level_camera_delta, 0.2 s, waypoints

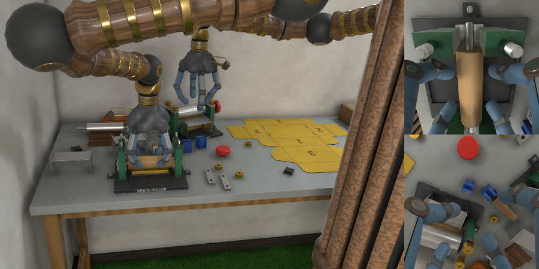R 5 405 1187, 0 100 1, -98 1 -20, 54, tips 0 -37 179, 67 0 178, 0 37 179, -67 0 179. L -134 529 966, 1 100 1, -83 0 56, 76, tips 0 48 178, 47 -2 178, 2 -47 178, -46 2 178. Base. Camera 594, 3 41 91, 100 -6 0

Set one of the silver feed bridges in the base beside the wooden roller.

R501500500500500500501i501500500m500501500r500500500 L499454501499499500535t500518501i519502501m499480501r481499501 B500500500
